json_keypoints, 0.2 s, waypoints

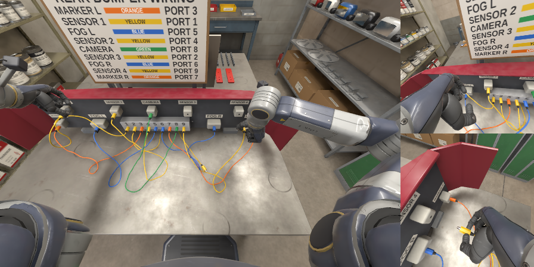R 474 -175 976, 37 45 -81, -6 -87 -50, 3, tips 19 34 106, 18 58 108, 6 45 62, -11 43 55, -22 42 50. L 473 446 1104, 19 -33 -93, -87 -50 0, 15, tips 18 -26 106, 17 -69 107, 6 -44 74, -10 -41 66, -22 -40 59. Base. Head 0 52. Camera 108 0 1435, 61 0 -79, 0 -100 0
{"right": {"points": [429.9, -228.2, 1073.8, 475.1, -165.0, 981.6, 473.8, -184.5, 970.4], "thumb": [18.6, 33.8, 105.9], "index": [18.3, 57.8, 107.6], "middle": [6.4, 45.1, 62.3], "ring": [-10.6, 43.4, 55.4], "little": [-21.9, 41.6, 50.2]}, "left": {"points": [450.2, 485.0, 1215.3, 457.5, 437.2, 1104.1, 488.0, 454.8, 1104.1], "thumb": [17.6, -25.8, 106.0], "index": [17.3, -68.6, 107.5], "middle": [6.3, -43.5, 74.3], "ring": [-9.9, -40.6, 66.1], "little": [-21.6, -39.5, 59.3]}, "base": [0.0, 0.0, 0.000], "head": [-0.002, 0.908]}

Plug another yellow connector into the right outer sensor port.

{"right": {"points": [448.5, -230.4, 1065.2, 494.3, -168.6, 972.5, 493.0, -186.0, 962.5], "thumb": [18.5, 41.2, 102.6], "index": [20.1, 48.4, 102.5], "middle": [6.4, 44.3, 63.0], "ring": [-10.3, 42.9, 55.4], "little": [-21.4, 41.5, 50.2]}, "left": {"points": [450.2, 485.2, 1215.0, 457.6, 437.4, 1103.8, 488.1, 455.0, 1103.8], "index": [17.2, -69.3, 107.6], "middle": [6.3, -43.5, 74.4], "ring": [-10.0, -40.7, 65.5], "little": [-21.2, -39.6, 59.1]}, "base": [-0.1, 0.1, 0.000], "head": [-0.005, 0.907]}
